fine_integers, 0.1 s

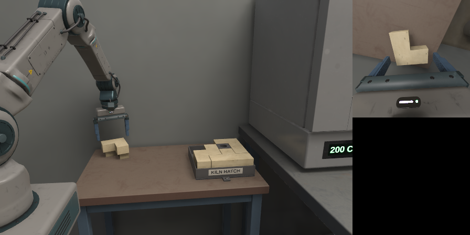R 626 -120 893, 1 0 -100, -36 93 -1, 110. Base. Camera -383 -354 1250, 96 -3 -28, -4 -100 -3
62556,-12032,89318,-5689,30839,-71,11000,0,0,0

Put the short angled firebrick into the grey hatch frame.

62577,-12129,87306,-5679,30835,-77,11000,8,0,0
